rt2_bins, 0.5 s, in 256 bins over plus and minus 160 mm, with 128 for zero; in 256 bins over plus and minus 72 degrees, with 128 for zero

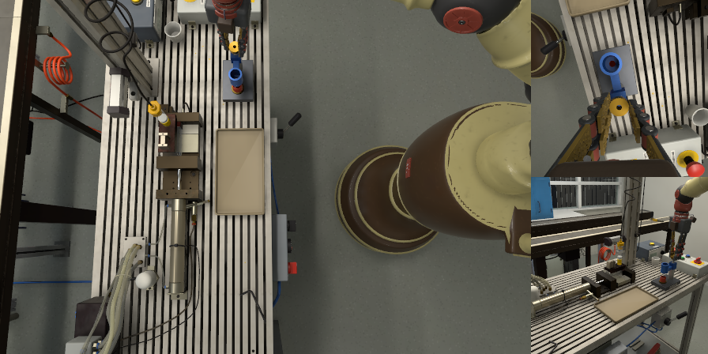R 756 -211 151, 1 0 -100, 100 -1 1, 27. Camera 610 251 985, 2 -15 -99, -99 -14 0

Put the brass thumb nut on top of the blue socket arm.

0 128 128 118 128 128 128 255
